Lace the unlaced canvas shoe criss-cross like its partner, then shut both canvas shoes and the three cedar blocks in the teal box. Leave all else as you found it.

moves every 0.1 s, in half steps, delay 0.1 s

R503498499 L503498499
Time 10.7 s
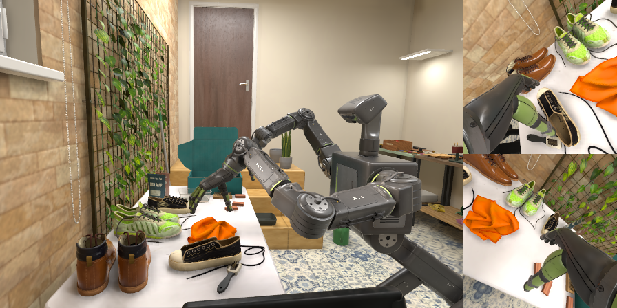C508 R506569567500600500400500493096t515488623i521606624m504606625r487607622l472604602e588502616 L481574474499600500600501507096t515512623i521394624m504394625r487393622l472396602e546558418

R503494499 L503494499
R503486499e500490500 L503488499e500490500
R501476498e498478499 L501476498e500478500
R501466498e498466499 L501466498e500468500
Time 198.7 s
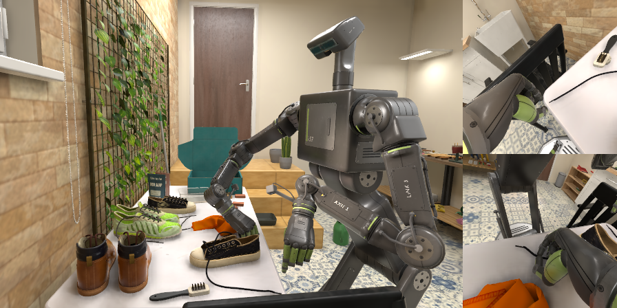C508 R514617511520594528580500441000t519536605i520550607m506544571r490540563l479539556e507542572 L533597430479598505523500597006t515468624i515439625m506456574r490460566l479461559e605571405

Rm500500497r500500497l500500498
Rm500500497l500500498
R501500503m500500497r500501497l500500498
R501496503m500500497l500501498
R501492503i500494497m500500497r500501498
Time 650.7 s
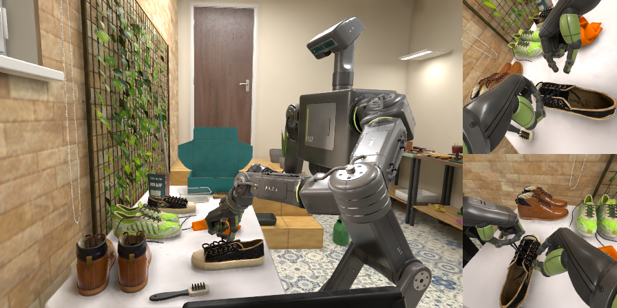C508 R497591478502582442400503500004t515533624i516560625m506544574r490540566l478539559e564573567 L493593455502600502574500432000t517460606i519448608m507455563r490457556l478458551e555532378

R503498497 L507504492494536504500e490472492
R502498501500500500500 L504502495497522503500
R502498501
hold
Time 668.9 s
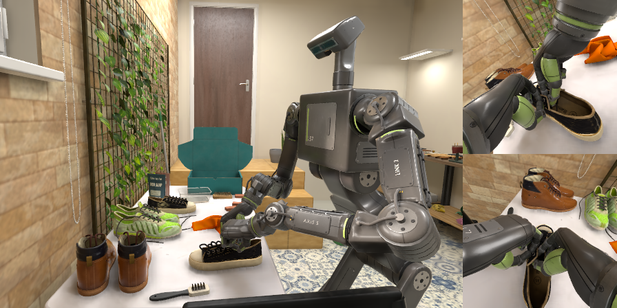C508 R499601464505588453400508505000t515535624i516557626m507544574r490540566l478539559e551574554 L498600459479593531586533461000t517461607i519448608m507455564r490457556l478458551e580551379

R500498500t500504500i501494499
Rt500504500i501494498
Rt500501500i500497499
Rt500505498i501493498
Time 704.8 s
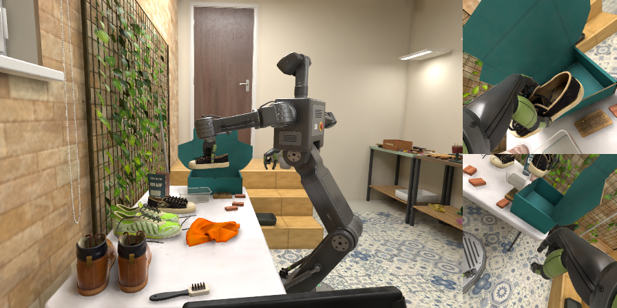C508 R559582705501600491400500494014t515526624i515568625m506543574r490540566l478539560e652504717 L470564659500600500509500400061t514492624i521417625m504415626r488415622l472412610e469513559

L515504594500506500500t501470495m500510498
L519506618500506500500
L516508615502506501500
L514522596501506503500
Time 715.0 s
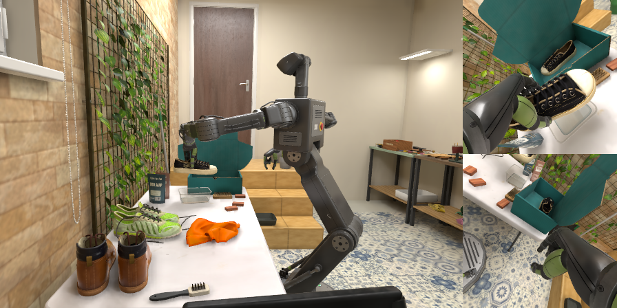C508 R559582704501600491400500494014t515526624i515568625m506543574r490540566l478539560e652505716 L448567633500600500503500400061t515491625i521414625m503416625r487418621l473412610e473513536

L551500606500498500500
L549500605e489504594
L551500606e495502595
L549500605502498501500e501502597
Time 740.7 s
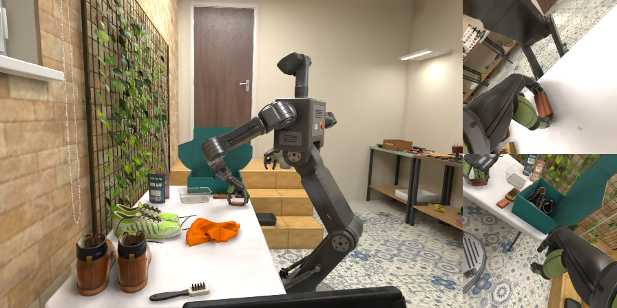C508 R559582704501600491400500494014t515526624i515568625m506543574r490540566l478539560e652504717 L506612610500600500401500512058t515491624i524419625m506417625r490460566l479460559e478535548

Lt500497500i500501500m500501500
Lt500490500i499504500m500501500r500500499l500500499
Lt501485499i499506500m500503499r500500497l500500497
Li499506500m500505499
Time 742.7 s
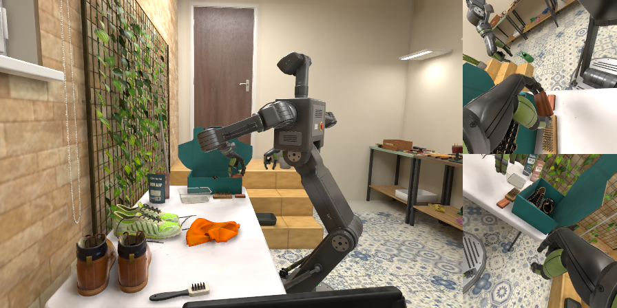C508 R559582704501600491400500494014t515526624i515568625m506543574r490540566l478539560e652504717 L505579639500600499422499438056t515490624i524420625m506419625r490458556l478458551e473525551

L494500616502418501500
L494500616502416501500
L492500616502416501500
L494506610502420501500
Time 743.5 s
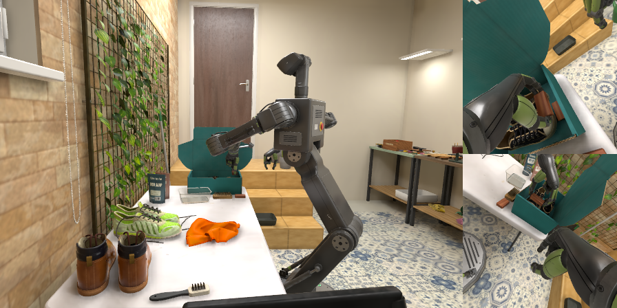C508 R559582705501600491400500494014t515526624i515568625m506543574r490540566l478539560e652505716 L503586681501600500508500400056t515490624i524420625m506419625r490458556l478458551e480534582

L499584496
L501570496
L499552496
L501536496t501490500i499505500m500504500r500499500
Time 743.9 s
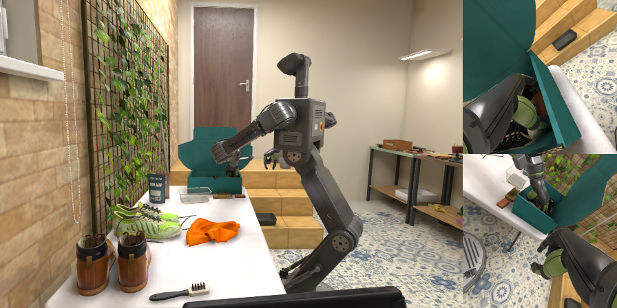C508 R559582704501600491400500494014t515526624i515568625m506543574r490540566l478539560e652505716 L503603681500600500510499400056t515490624i524420625m506419625r490458556l478458551e485542583

L501518498t500497500i500502500m500501500
L501506498t500501500i500499500m500499500r500501500
Lt500503500i500497500m500497500r500501500
Lt500505500i500495500m500495500
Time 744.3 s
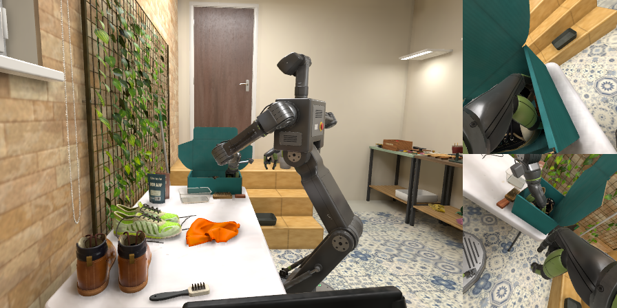C508 R559582704501600491400500494014t515526624i515568625m506543574r490540566l478539560e652505716 L503607681500600500510500400058t515492624i524419625m506418625r490458556l478459551e487544583

Lt500507500i500490500m500492500r500500503l500500503
Lt500504500i500492500r500501504l500501503
Li500496500r500501508l501502506
L501488498t500499500
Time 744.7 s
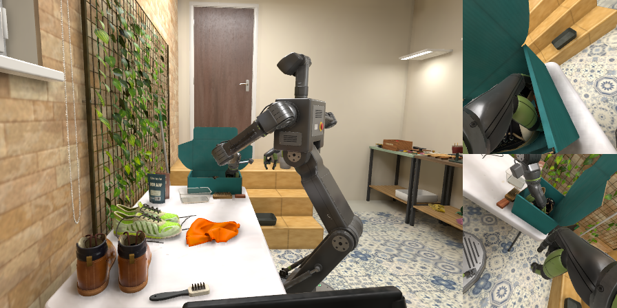C508 R559582705501600491400500494014t515526624i515568625m506543574r490540566l478539560e652505717 L503607681500600500510500400073t515498624i524410625m506410625r490459560l478459554e487544583

L501450498l500500503
L501408498r500500502l500500502e473458499
L501388496e468448502
L503392492t500494500i499506500m500506500r500500501l501501502e471452499
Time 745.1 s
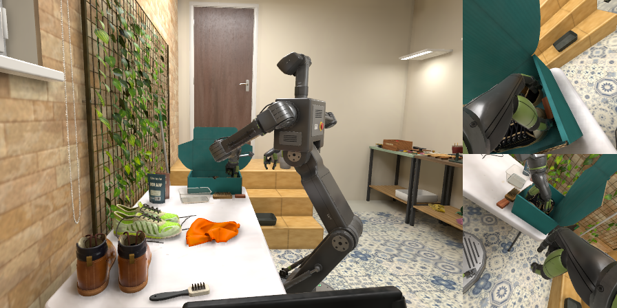C508 R559582704501600491400500494014t515526624i515568625m506543574r490540566l478539560e652504717 L503594681500600500510500400072t515497624i524410625m506410625r490460565l478460558e484540583

L508418469503502499500t500488500i499512500m500512500e475468479
L512444445504504499500t500488500i500512500m500512500
L514474420504504501500t500498500i500501500m500501500
L517492407504502501500t501494500i500502500m500502500r500500499l500500499
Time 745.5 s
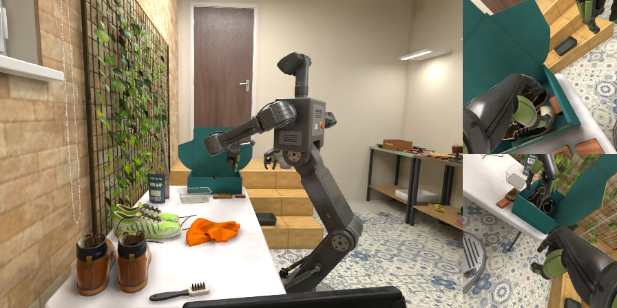C508 R559582705501600491400500494014t515526624i515568625m506543574r490540566l478539560e652504717 L505579673500600502508502400050t515486624i524421625m506421625r490459566l479461560e478533577

L519498401506502500500t500497500i500503500m500503500r500501500l500499500
L519498401506504500500l500499500
L520502405506504500500t500497500
L518512417504504499500t500500499l500501500
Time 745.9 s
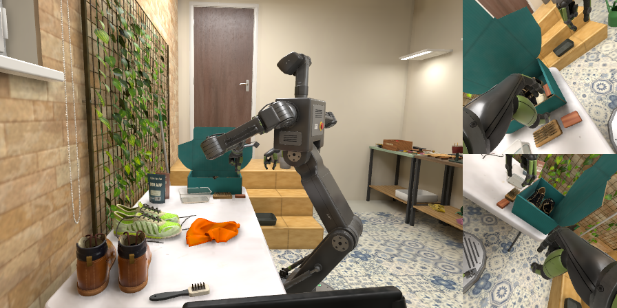C508 R559582704501600491400500494014t515526624i515568625m506543574r490540566l478539560e652504717 L508578652499600507506507400045t515483624i524423625m506423625r490460566l479460559e477534557

L512536445t501500500r500499500
L504562476t500501500e515520474
L501580498500500500500e518530496
L498580506e520532503
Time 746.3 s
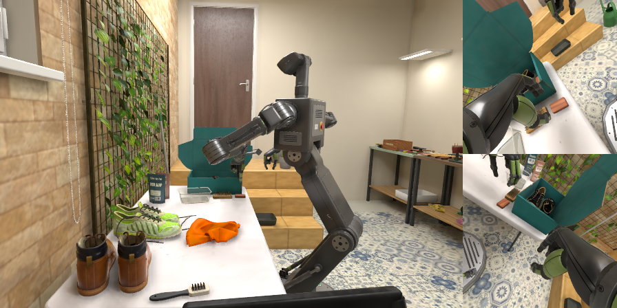C508 R559582704501600491400500494014t515526624i515568625m506543574r490540566l478539560e652504717 L510588642500600509505509400044t515483624i524424625m506424625r490460566l478461559e480537544

L499550504
L501516498
hold
hold
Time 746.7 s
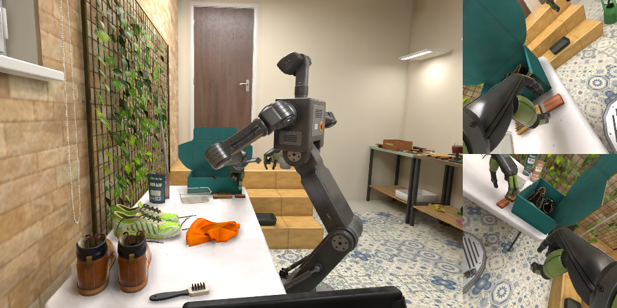C508 R559582705501600491400500494014t515526624i515568625m506543574r490540566l478539560e652504717 L511597643500600509504509400044t515483624i524424625m506424625r490460566l478461559e483541544

hold
hold
L501522509498500499500
L504544520
L506548519497502501500
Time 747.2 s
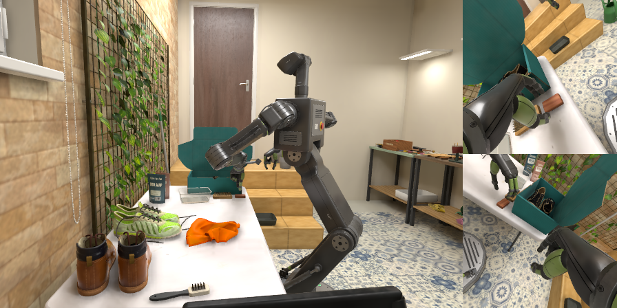C508 R559582704501600491400500494014t515526624i515568625m506543574r490540566l478539560e652504717 L511600645500600508505508400044t515483624i524424625m506424625r490460566l478461559e483542545

L504544512
L502540507500500500500
L499534502
L500520500m500499500
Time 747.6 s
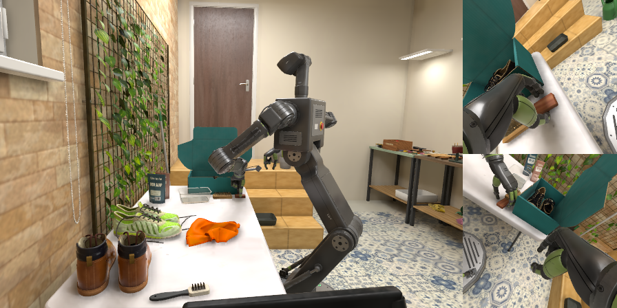C508 R559582704501600491400500494014t515526624i515568625m506543574r490540566l478539560e652504717 L512610648500600507504507400044t515483624i524424625m506424625r490460566l478461559e486547549

hold
hold
Lt500495500i500505500m500504500
Lm500505500
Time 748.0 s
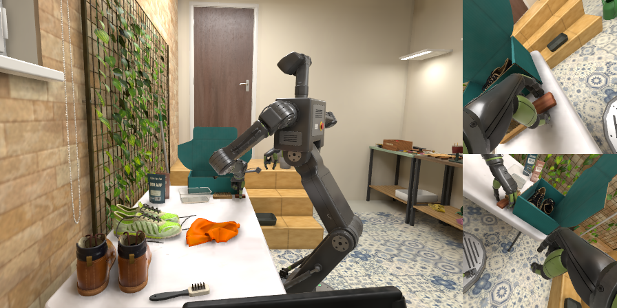C508 R559582704501600491400500494014t515526624i515568625m506543574r490540566l478539560e652504717 L512611648500600507504507400044t515483624i524424625m506424625r490460566l478461559e487548550

Li500505500
Lt500495500i500505500m500505500
Li500505500m500505500
Lt500495500i500505500m500505500
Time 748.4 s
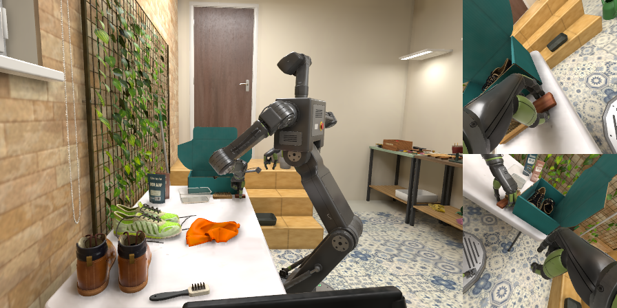C508 R559582704501600491400500494014t515526624i515568625m506543574r490540566l478539560e652504717 L512611648500600507504507400035t515480624i524431626m506431625r490460566l478461559e487548550

Lt500495500i500506500m500505500
Lt501498500i500506500m500505500
Lt501497499i500501499m500501499
Lt501492499i499502499m500502499r500500499l501499499
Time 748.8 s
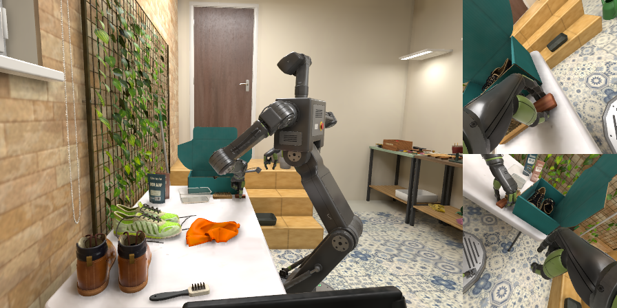C508 R559582704501600491400500494014t515526624i515568625m506543574r490540566l478539560e652504717 L512611648500600507504507400029t515479625i524436626m506435626r490460566l478461559e487548550

L499502496t501487497i499503498m500503498r500500497l501499497
Lt501486498i499505499
Li499506498m500505498r500500497l501500497
Lr500500497l501500498
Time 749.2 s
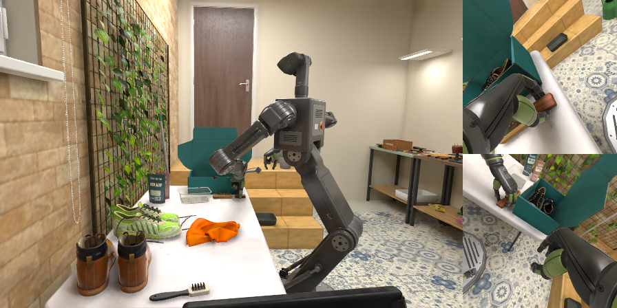C508 R559582704501600491400500494014t515526624i515568625m506543574r490540566l478539560e652504717 L512611648500600507504507400028t515478624i524435625m507435625r490460563l479460557e487548550

Ll500500498
Lr500500497l500500498
hold
L499496496i500506499r500499497l500499498
L498466493
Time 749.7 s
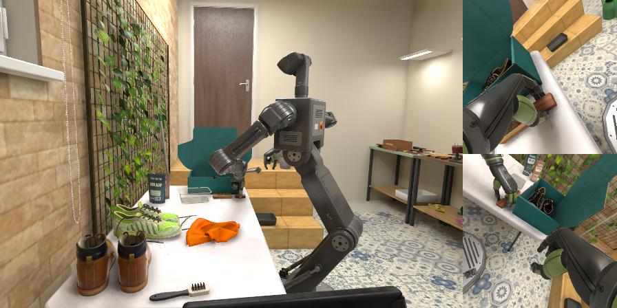C508 R559582704501600491400500494014t515526624i515568625m506543574r490540566l478539560e652504717 L512611648500600507504507400028t515478624i523435625m507435625r490460560l479460554e487548550

L498430493
L496400492r500499498l500499498e468456495
L494386492e462446500
L492386497e464446507
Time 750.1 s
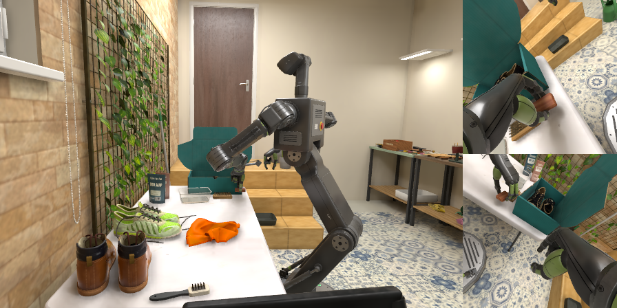C508 R559582704501600491400500494014t515526624i515568625m506543574r490540566l478539560e652504717 L511599647500600507504507400028t515478625i524435625m507435625r490459557l478459552e483543548

L492398512r499499499
L485432545
L479468581
L472490602
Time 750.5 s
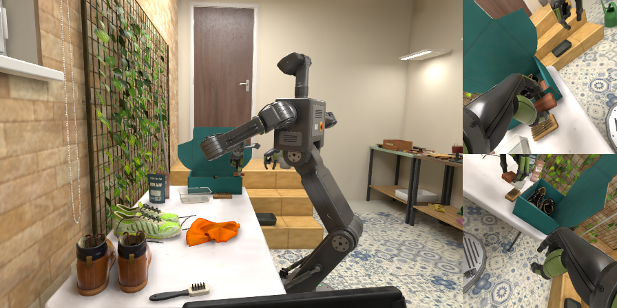C508 R559582704501600491400500494014t515526624i515568625m506543574r490540566l478539560e652504717 L509578651499600507504507400028t515478625i524435625m507435625r490458556l478459551e476533554

L471500610
L474510601
L478522583
L485554550e519516542
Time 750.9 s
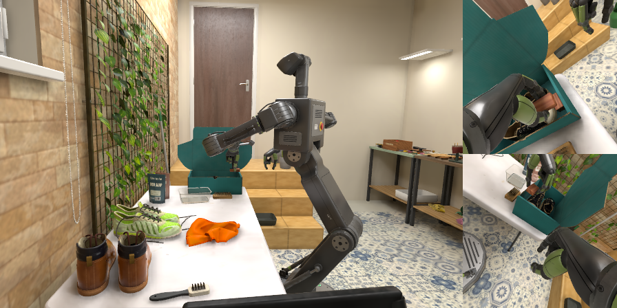C508 R559582705501600491400500494014t515526624i515568625m506543574r490540566l478539560e652504717 L503579674500600506504506400028t515478625i524435625m507435625r490458556l478459551e477533574

L494582517e523532514
L498590499e523540501
L499578496
L501560496
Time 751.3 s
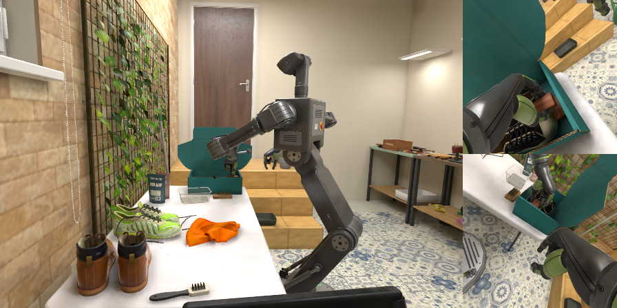C508 R559582704501600491400500494014t515526624i515568625m506543574r490540566l478539560e652504717 L501593681499600506504506400028t515478625i524435625m507435625r490458556l478459551e482538580

L501540498t501490498i499504499m499504499
L501520498t500497500i500501500m500501500
L499508496t500501500i500499500m500499500
Lt500503500i500497500m500497500
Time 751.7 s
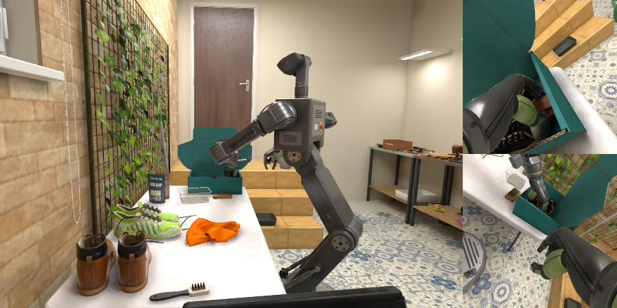C508 R559582704501600491400500494014t515526624i515568625m506543574r490540566l478539560e652505716 L501602681499600507504507400028t515478625i524435626m506435625r490458556l478459551e484542580

Lt500505500i500495500m500495500
L499502496t500508500i500489500m500489500r500500503l500500503
Lt500509500i500491500m500492500r500501504l500501503
Lt500508500r500502507l501502506
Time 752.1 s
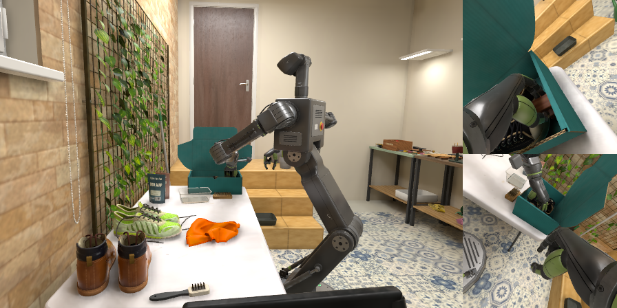C508 R559582705501600491400500494014t515526624i515568625m506543574r490540566l478539560e652504717 L501603681499600507504507400037t515481624i524429626m507429625r490458556l478459551e484542580

Lt500502500i499499500r500501504l500501504
Lt500498500r500500504l500500503
L501490498t500495500r500500502l500500502
L501454498r500500502
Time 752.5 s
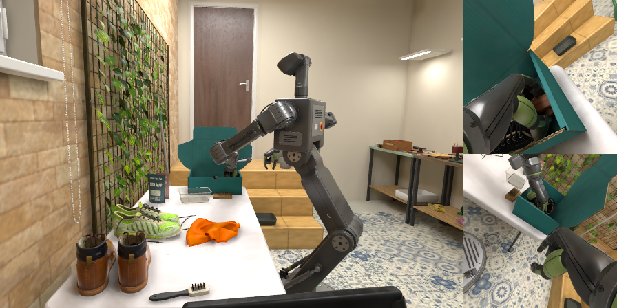C508 R559582705501600491400500494014t515526624i515568625m506543574r490540566l478539560e652505717 L501603681499600507504507400048t515487624i524423626m507424625r490459563l478460557e485543580

L501412498r500500502
L501392498l501500501
L499394496501500498500t500506500i500494500m500494500r500501501e472448503
L491404484501496498500t500508500i500492500m500492500
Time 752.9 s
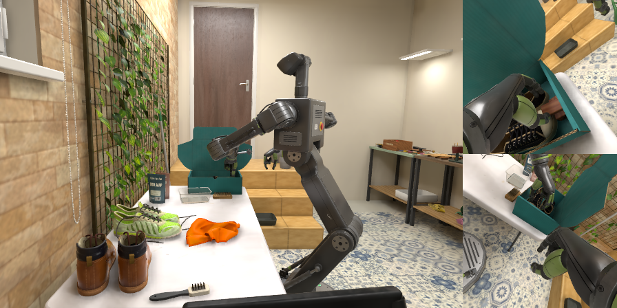C508 R559582705501600491400500494014t515526624i515568625m506543574r490540566l478539560e652505716 L501588681499600507504507400045t515483624i523424626m507424625r490459565l478460558e481537579

L479418468502494501500l500501501
L464434445502490501500
L448448429504486499500
L442456421504484499500
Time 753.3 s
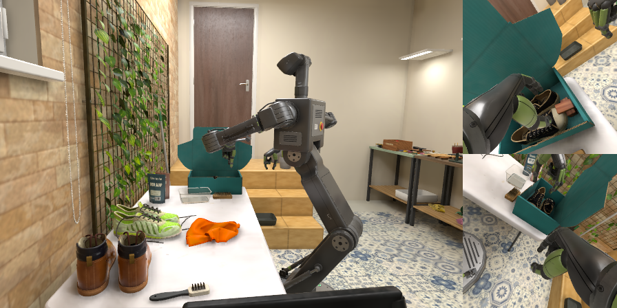C508 R559582705501600491400500494014t515526624i515568625m506543574r490540566l478539560e652504717 L496571675499600508509508401060t515490624i523416626m507416625r490460566l478461560e475528573

L442460421504484501500
L442458421504484501500e492470417
L442458421504484501500e497466416
L442458421504484501500e502466418
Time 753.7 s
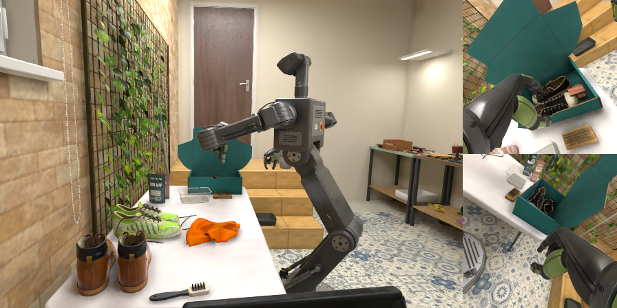C508 R559582704501600491400500494014t515526624i515568625m506543574r490540566l478539560e652504716 L483562658497599512521512403060t515491624i523416626m507416625r490460566l478461560e472523554

L447460427503484499500
L467474453
L491490484500498500500
hold
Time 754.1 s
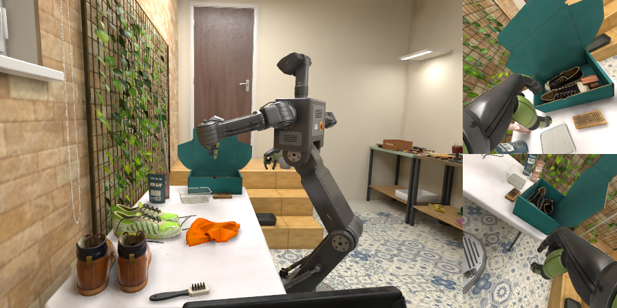C508 R559582704501600491400500494014t515526624i515568625m506543574r490540566l478539560e652504717 L472554644496599513531514406060t515491624i523416626m507416625r490460566l478461560e473517539

hold
hold
hold
L501498496
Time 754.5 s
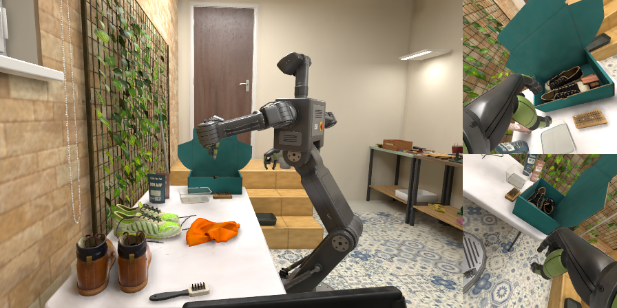C508 R559582705501600491400500494014t515526624i515568625m506543574r490540566l478539560e652504717 L472554645496599513531514406060t515491624i523416626m507416625r490460566l478461560e473517539

hold
L501500496
hold
hold
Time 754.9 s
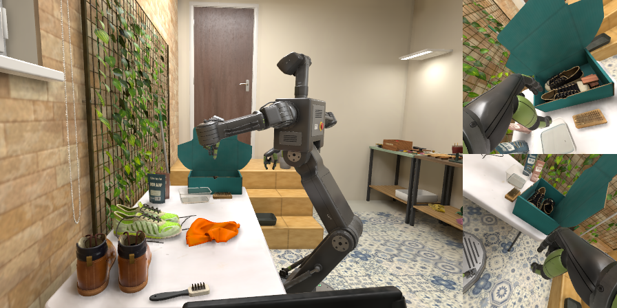C508 R559582704501600491400500494014t515526624i515568625m506543574r490540566l478539560e652504717 L472555644496599513531514406060t515491624i523416626m507416625r490460566l478461560e473517539

hold
B501499495
B503495482
B507489464
L501498503 B510485449
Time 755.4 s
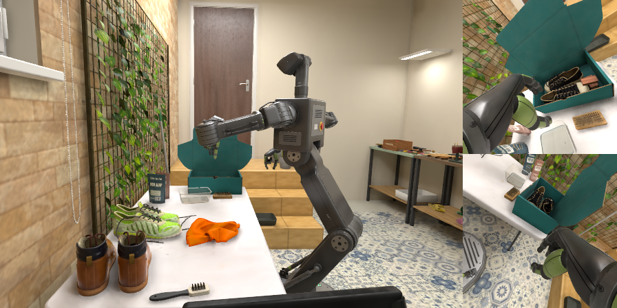C508 R561582705501600491400500496014t515526624i515568625m506543574r490540566l478539560e654504716 L473555647496599513529514405060t515491624i523416626m507416625r490460566l478461560e472517542

B511482441
B511482439
B510484445
B508488458
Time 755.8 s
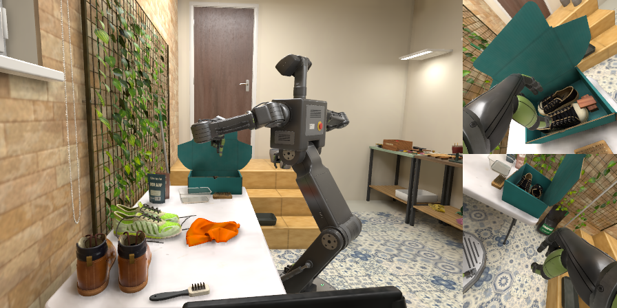C508 R579582717499600491401500513014t515526624i515568625m506543574r490540566l478539560e673504711 L483555674499599513512514402060t515491624i523416626m507416625r490460566l478461560e464517570

B504493476
hold
hold
hold
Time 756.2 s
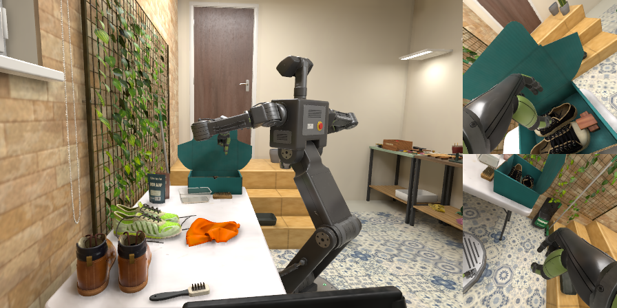C508 R589582721498600491402500521014t515526624i515568625m506543574r490540566l478539560e682504707 L490555687499599513504513401060t515491624i523416626m507416625r490460566l478461560e461517584

hold
hold
hold
hold
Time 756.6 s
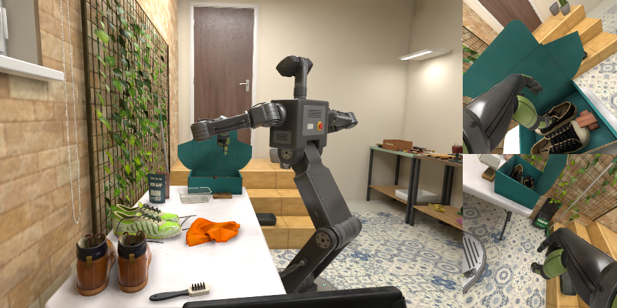C508 R589582721498600491402500521014t515526624i515568625m506543574r490540566l478539560e681504707 L489555686500599514504514401060t515491624i523416626m507416625r490460566l478461560e462517584

hold
hold
hold
Li500499500
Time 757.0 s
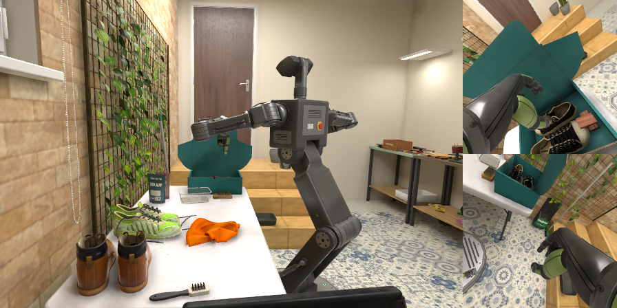C508 R589582721498600491402500521014t515526624i515568625m506543574r490540566l478539560e682504707 L489555686500599514504514401060t515491624i523416626m507416625r490460566l478461560e462517584

Lt500505501i500494501m500497501r500500503
Lt500512500i499487500m499490501r500499523l502502511
Lt500517499i498485499m498483500r497475550l500492536
Lt500516498i498488499m498482500r497442551l494462547
Li499491498m498487499r497441531l491435530
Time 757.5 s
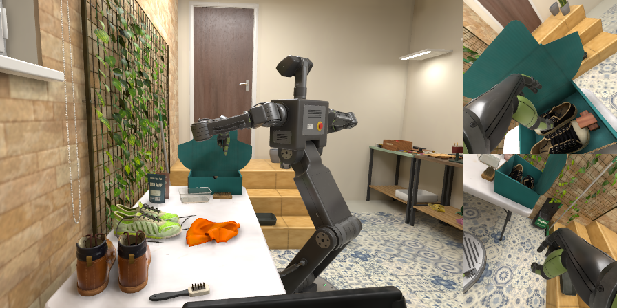C508 R589582721498600491402500521014t515526624i515568625m506543574r490540566l478539560e682504708 L489555686500599514504514401082t515502625i523404626m506406626r490459592l480464574e462517584

Lr501461507l493443507
Lr501482498l499474496
Lr501490499l501492496
Rt500499500i500501500 Lr500494499l501496498
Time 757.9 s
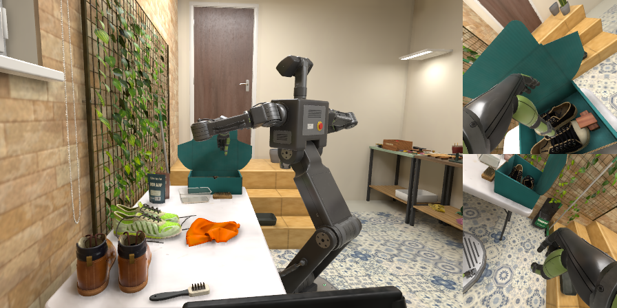C508 R589582721498600491402500521014t515526624i515568625m506543574r490540566l478539560e682504708 L489555686500599514504514401096t515512623i522395624m504394625r488399623l471400604e462517584

Rt500492502i500510502m499501506r500500503
Rt500479502i501520502m498510530r499499521l502496510
Rt500468500i504530500m497538548r497521548l500507535
Rt500470497i503526497m498553542r495556551l495538547
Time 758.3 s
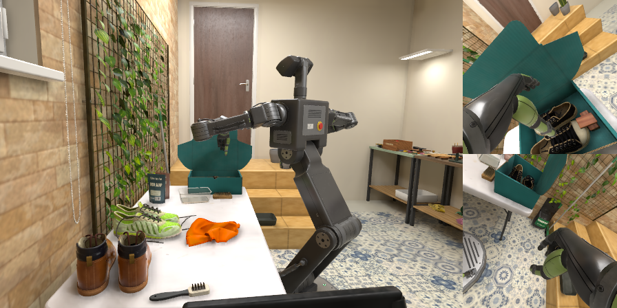C508 R589582721498600491402500521028t515518626i515578627m506544584r490538572l479537562e682504707 L489555686500599514504514401096t515512623i522395624m504393625r488393622l472396602e462517584

Ri505517496m499550520r498560533l491566531
Rm501530504r500542509l493552511
Rm501514499r501521498l499526496
Rl500511495
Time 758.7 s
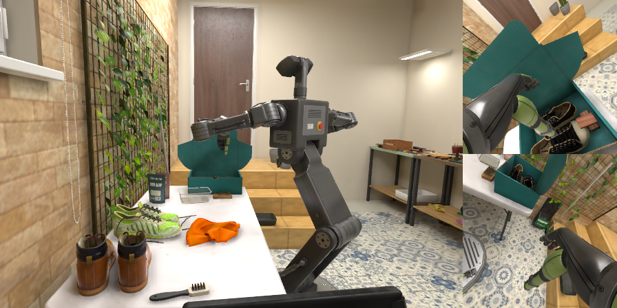C508 R589582721498600491402500521096t515489623i520601626m504600626r487597623l472594608e682504708 L489555686500599514504514401096t515512623i522395624m504393625r488393622l472396602e462517584

R490480499502488501500t500510501i500492499m500489499r500491499l501489503 L478490497t500490501i499515501m500511500r500511500l500507504
R468442500504462501500t500516501i500491500m500488500r500489500 L432476496502500501500t500489501i499517501m500512500r500512500l500508504
R449412500506442502500i500490499m500488500r500488500l500488503 L394462494504500499500t500486501i500515501m500512500r500512500l500508504
R440400496505434504500t500512500i500490499m500488500r500489500l499491500 L381458491504498499500t500488500i500513500m500512500r500512500l500508504
